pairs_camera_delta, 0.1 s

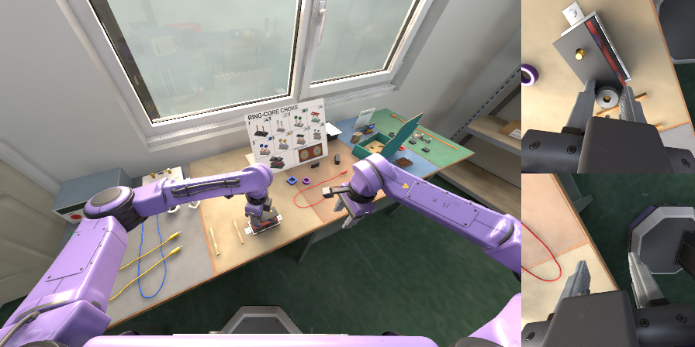R 268 141 566, 0 68 73, 18 72 -67, 51. L -12 155 623, 0 68 73, -27 71 -65, 33. Base. Head 0 47. Camera 1394, 0 -68 -73

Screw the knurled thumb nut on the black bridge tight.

L: position x=+0 y=-1 z=-1 rotation rx=+0.0 ry=-25.9 rz=-27.8 | base forward=+0 left=+0 turn_left=+0.0 | head pan=+0.1 tilt=+0.0
